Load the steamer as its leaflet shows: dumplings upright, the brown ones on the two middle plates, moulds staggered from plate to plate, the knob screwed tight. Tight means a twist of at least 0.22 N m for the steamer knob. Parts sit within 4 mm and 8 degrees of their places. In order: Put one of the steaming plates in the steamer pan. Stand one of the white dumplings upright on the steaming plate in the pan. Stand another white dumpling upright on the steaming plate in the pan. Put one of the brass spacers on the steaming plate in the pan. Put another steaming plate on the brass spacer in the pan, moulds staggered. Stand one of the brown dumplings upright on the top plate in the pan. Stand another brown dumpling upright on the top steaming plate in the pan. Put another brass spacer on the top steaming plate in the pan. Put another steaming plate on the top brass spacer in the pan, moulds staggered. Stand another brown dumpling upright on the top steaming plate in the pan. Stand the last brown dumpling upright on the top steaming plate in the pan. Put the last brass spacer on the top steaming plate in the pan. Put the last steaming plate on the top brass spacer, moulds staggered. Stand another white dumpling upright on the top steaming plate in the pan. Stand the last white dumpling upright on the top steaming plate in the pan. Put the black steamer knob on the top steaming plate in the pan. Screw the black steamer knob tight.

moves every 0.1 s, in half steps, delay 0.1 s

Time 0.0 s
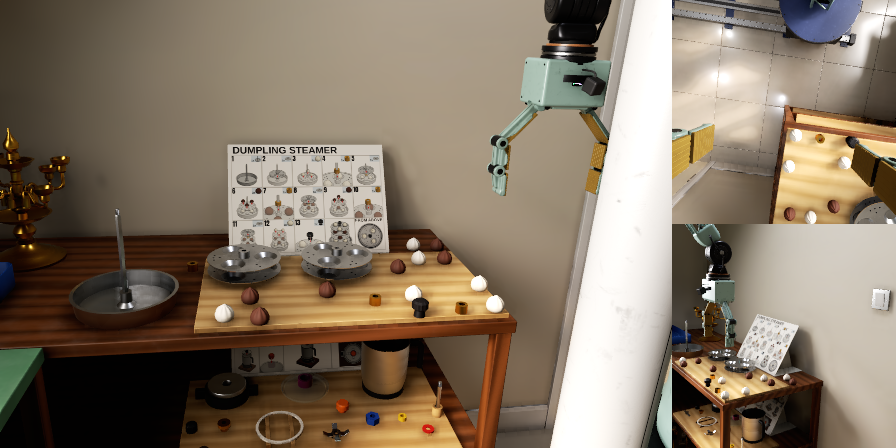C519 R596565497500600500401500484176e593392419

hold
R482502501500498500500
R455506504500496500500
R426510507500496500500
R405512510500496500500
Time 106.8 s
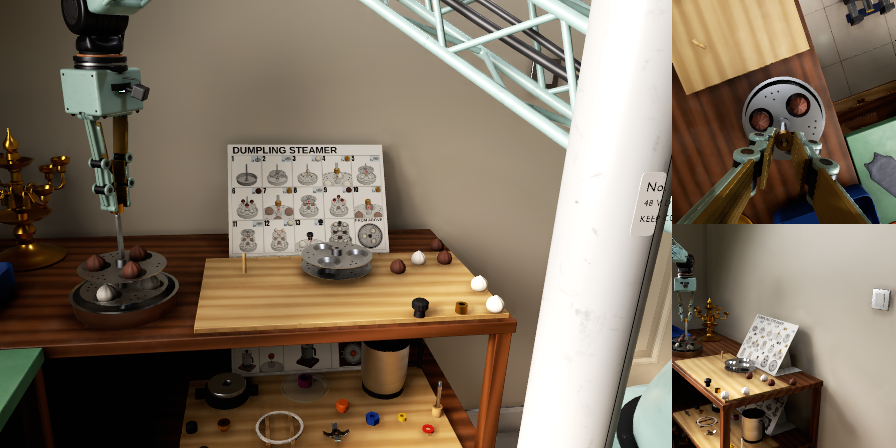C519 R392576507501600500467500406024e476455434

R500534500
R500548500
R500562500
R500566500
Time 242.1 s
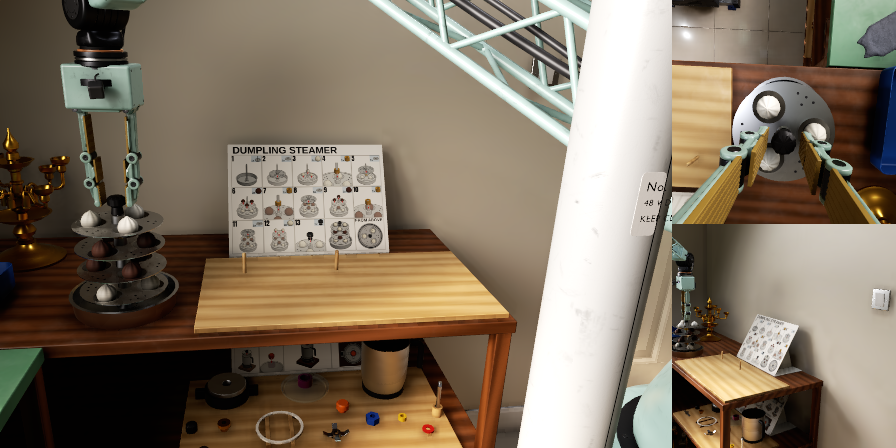C519 R392574507500600500401500486046e477453433

R500500500500422500500
R500500500500422500500
R500500500500422500500
R500500500500422500500
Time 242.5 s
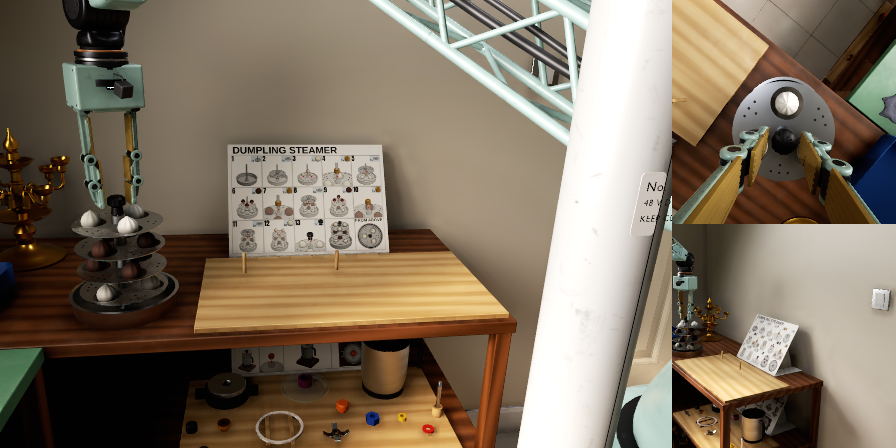C519 R392574507500600500432500426046e477453433

R500500500500424500500
R500500500500422500500
R500500500500422500500
R500500500500422500500
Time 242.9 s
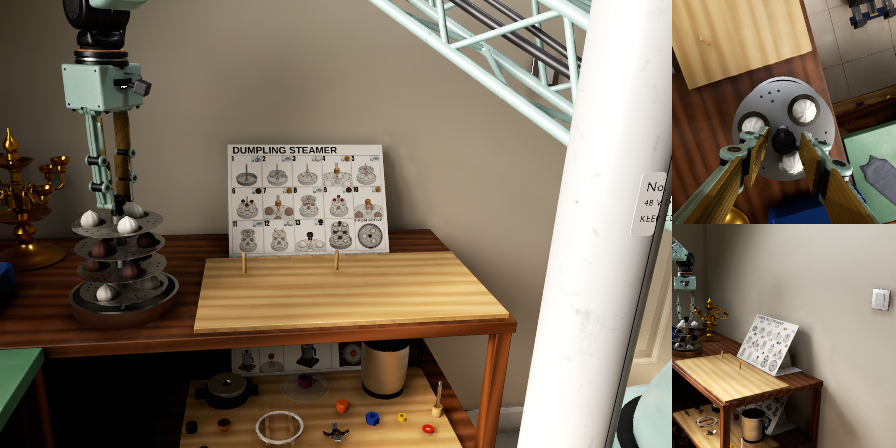C519 R392574507500600500486500401046e477454433

R500500500500422500500
R500500500500422500500
R500500500502422500500
R500500500502422500500
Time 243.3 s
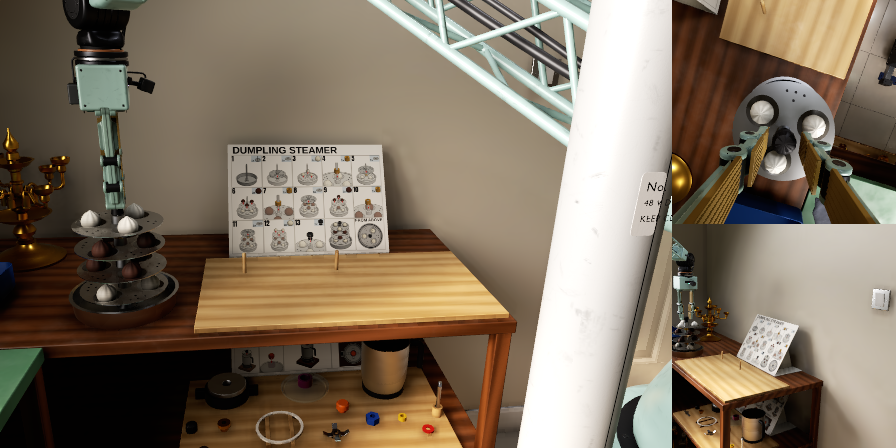C519 R392574507500600500539500408046e477454433

R500498500500422500500
R500500500500422500500
R500500500500422500500
R500500500500422500500
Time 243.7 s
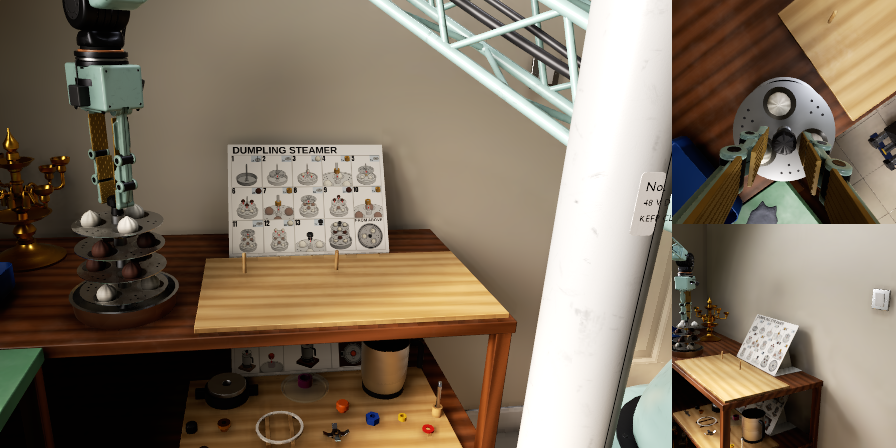C519 R392574507500600500585500447046e477453433

R500500500500422500500
R500500500500422500500
R500500500500422500500
R500502500500422500500
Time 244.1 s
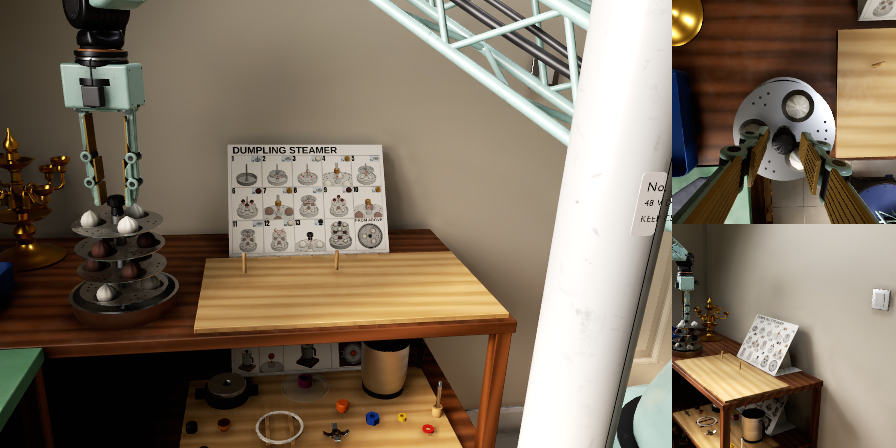C519 R392574507500600500599500513046e477454433

R500500500500424500500
R500498500500438500500
R500500500500458500500
R500500500500478500500
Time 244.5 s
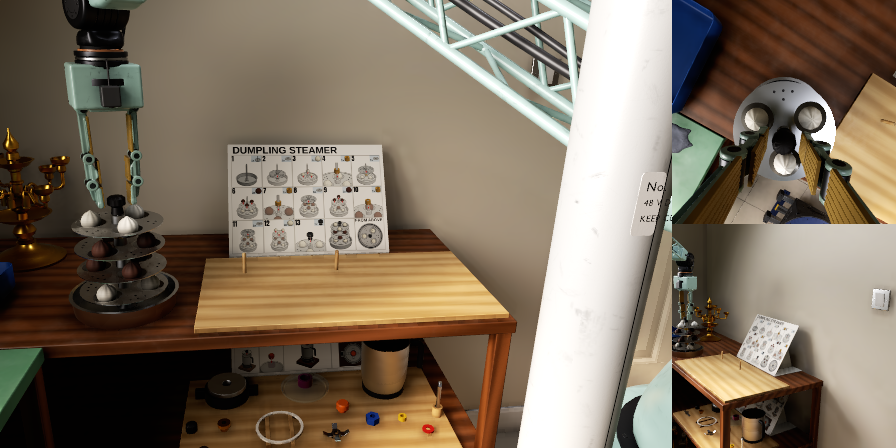C519 R392574507500600500584500555046e477454433

hold
hold
R500500500500500500476
hold
hold
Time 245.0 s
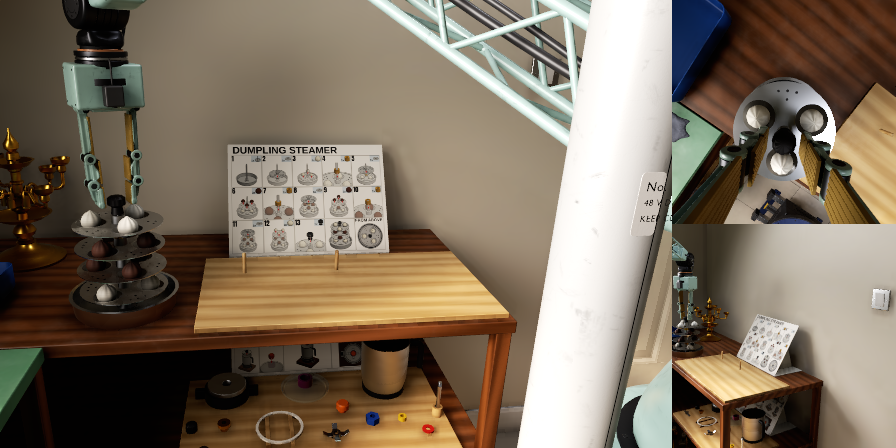C519 R392574507500600500580500560046e477454433

hold
hold
hold
R500500500500502500500
R500502500500516500500
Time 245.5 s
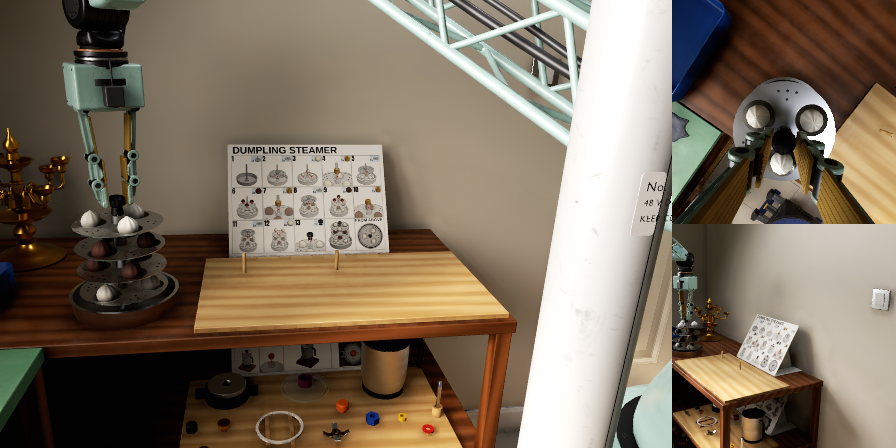C519 R392574507500600500580500560032e477454433

R500504500500532500500
R500504500500552500500
R500504500500570500500
R500504500500578500500
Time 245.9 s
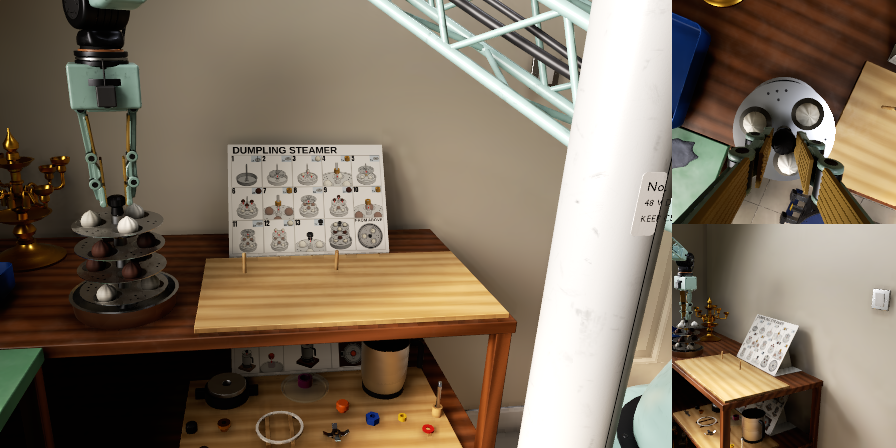C519 R392574507500600500595500532032e477454433

R498504500500580500500
R498504500500580500500
R500504500500578500500
R500504500500578500500
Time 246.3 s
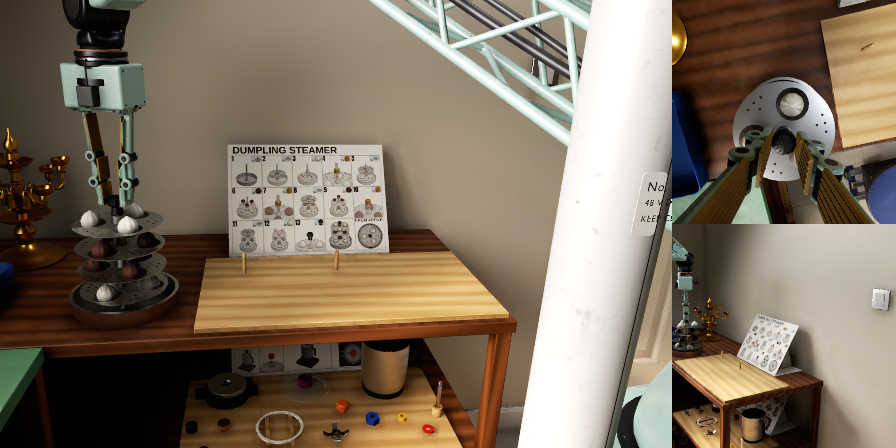C519 R392574507500600500594500465032e477454433

R500504500500580500500
R498504500500580500500
R498504500500578500500
R500504500500578500500
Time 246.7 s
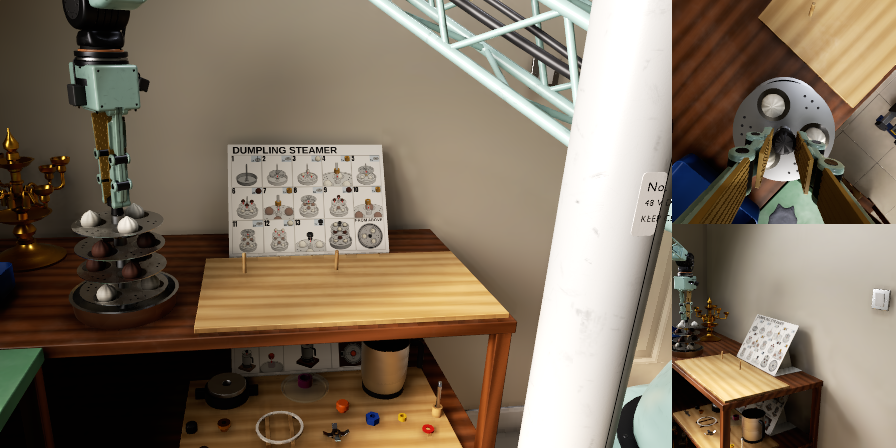C519 R392574507500600500557500418032e477454433

R500504500500580500500
R500504500500580500500
R498504500500580500500
R498504500500578500500
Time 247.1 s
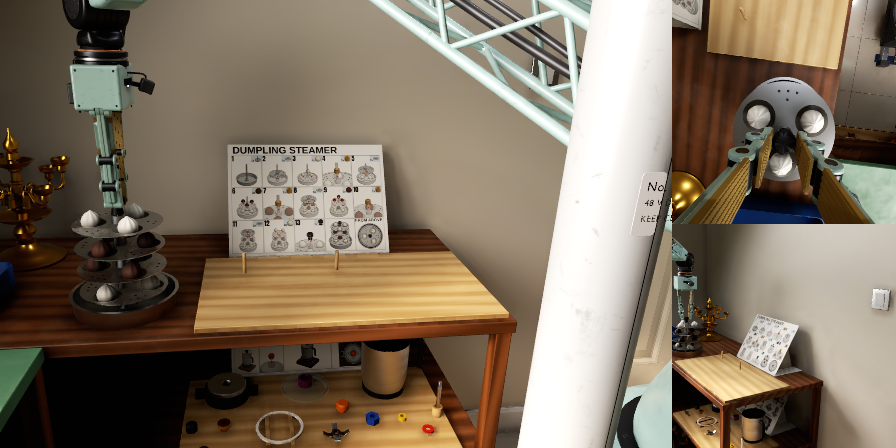C519 R392574507500600500499500400032e477454433

R498504500500578500500
R500504500500580500500
R500504500500580500500
R500502500500580500500
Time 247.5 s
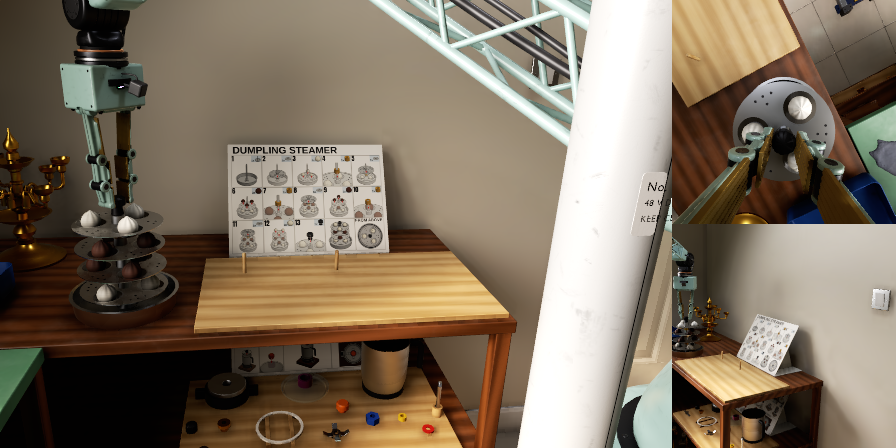C519 R392574507500600500442500419032e477454433

R498502500500578500500
R498502500500578500500
R500502500500578500500
R500502500500578500500
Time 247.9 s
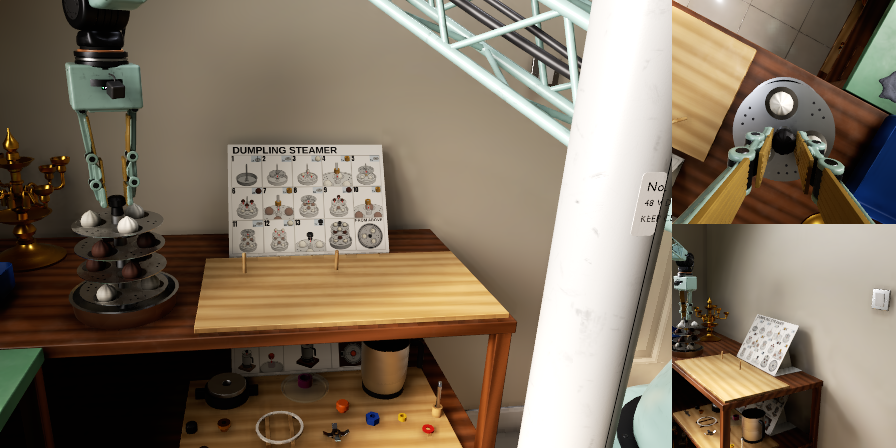C519 R392574507500600500408500460032e477454433

R500502500500578500500
R498502500500578500500
R498502500500580500500
R500502500500578500500
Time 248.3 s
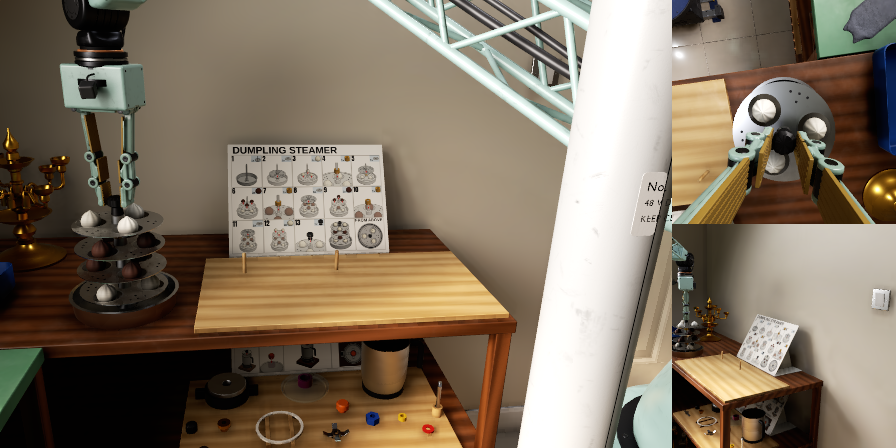C519 R392574507500600500404500528032e477454433

R500502500500578500500
R500502500500578500500
R498502500500578500500
R498502500500578500500
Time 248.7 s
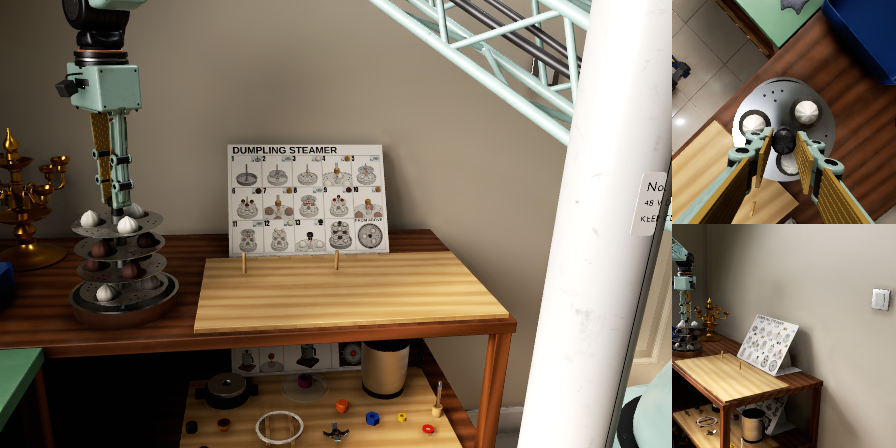C519 R392574507500600500437500578032e477454433

R500502500500578500500
R500502500500578500500
R500502500500578500500
R500502500500580500500
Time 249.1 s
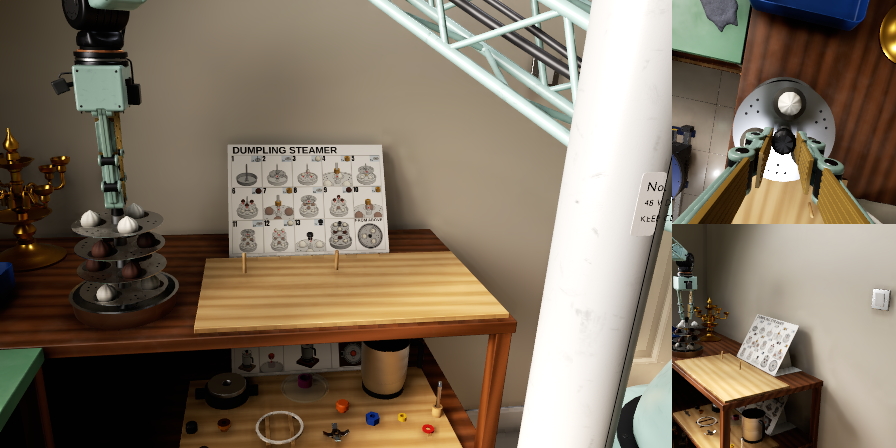C519 R392574507500600500486500599032e477454433

R500502500500578500500
R500502500500568500500
R500502500500552500500
R500502500500532500500
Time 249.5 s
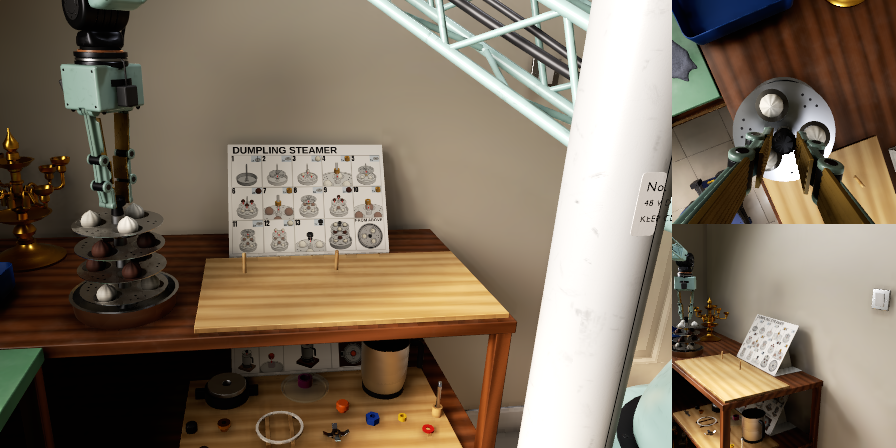C519 R392574507500600500544500590032e477454433

R500502500500512500500
hold
hold
R500502500500500500514
hold
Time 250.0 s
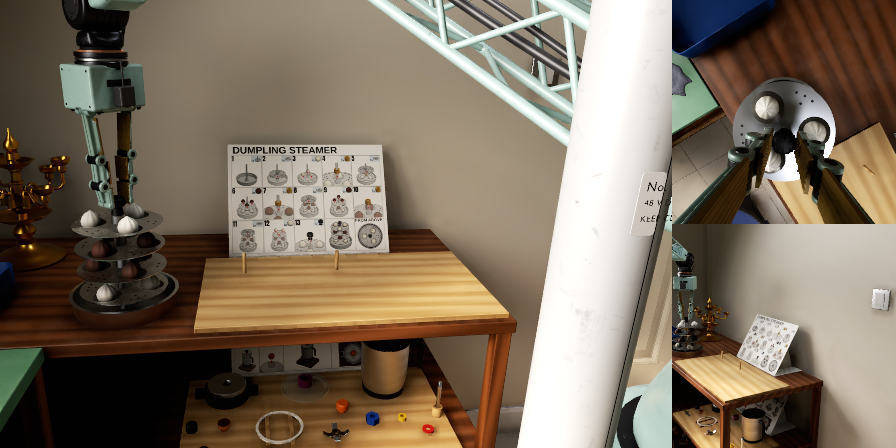C519 R392574507500600500549500587032e477454433

hold
hold
hold
hold
R500500500500490500500
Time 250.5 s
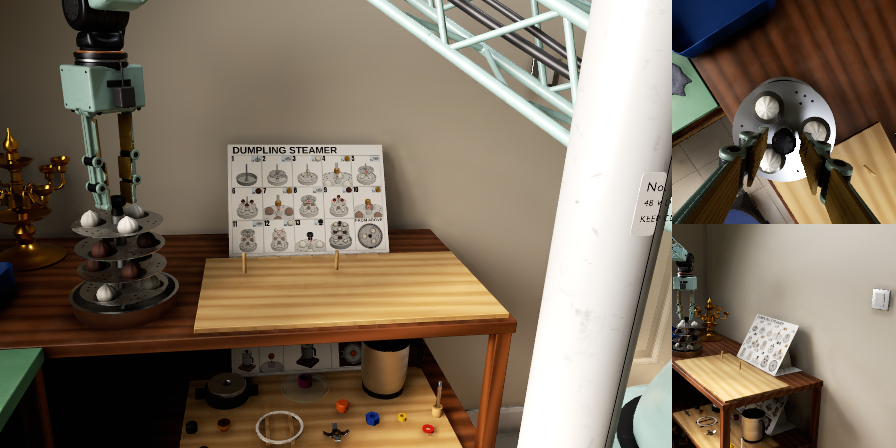C519 R392574507500600500549500587047e477454433

R500498500500476500500
R500498500500456500500
R498500500500436500500
R498500500500424500500
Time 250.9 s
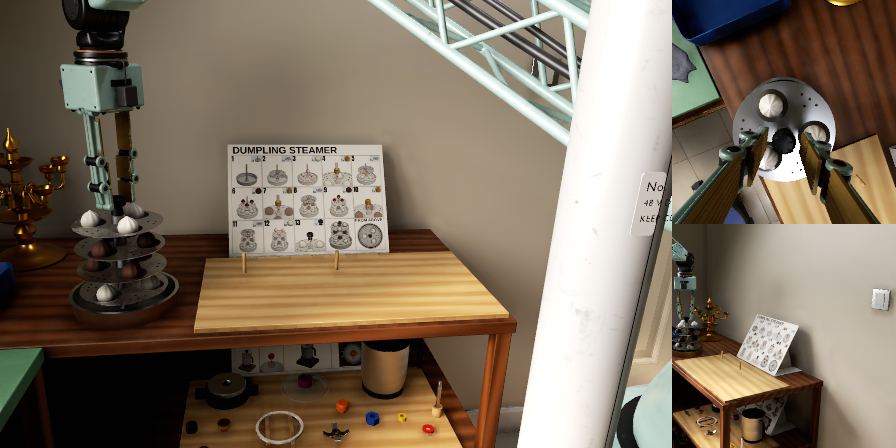C519 R392574507500600500525500597047e477454433

R500500500500422500500
R502500500500422500500
R500500500500422500500
R500500500500422500500
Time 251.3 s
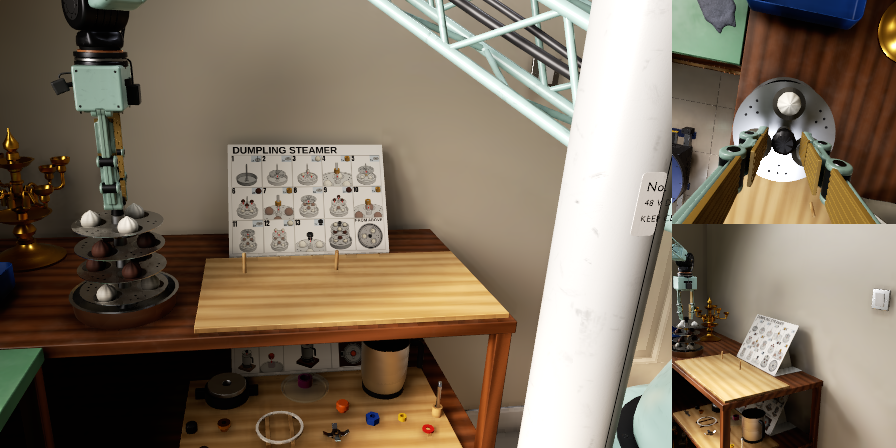C519 R392574507500600500465500594047e477454433

R500500500500422500500
R500500500500422500500
R500500500500422500500
R500500500500422500500
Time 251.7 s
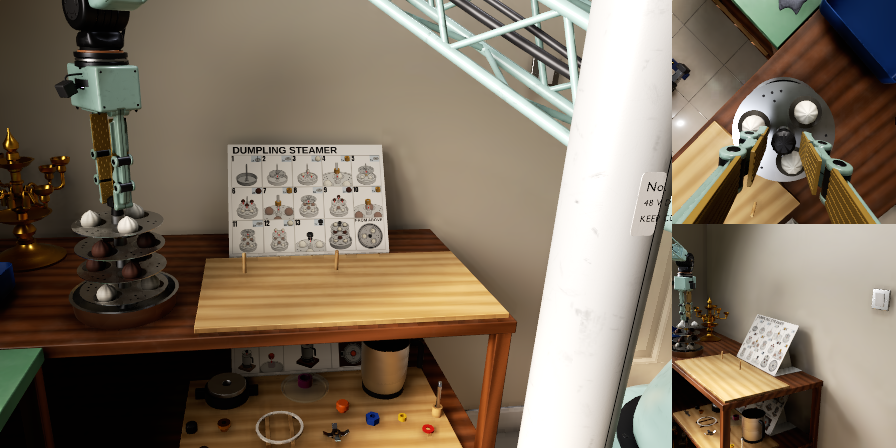C519 R392574507500600500422500563047e477454433

R500500500500422500500
R500500500500422500500
R500500500500422500500
R500500500500422500500
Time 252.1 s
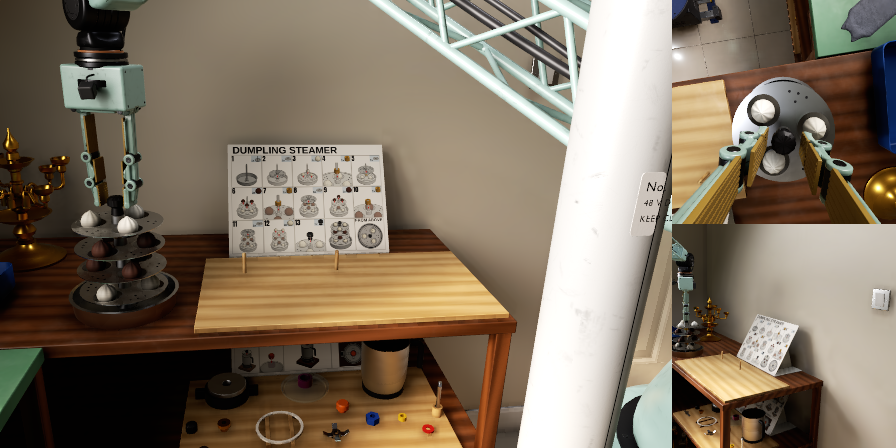C519 R392574507500600500400500499047e477453433

R500500500500422500500
R500500500500422498500
R500500500500422498500
R500500500500422500500
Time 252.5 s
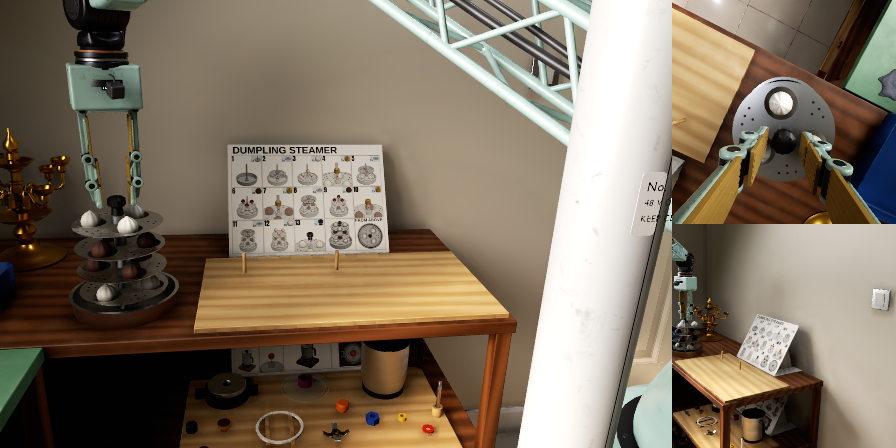C519 R392574507500600500415500448047e477454433

R500500500500422500500
R500500500500422500500
R500500500500422500500
R500500500500422500500
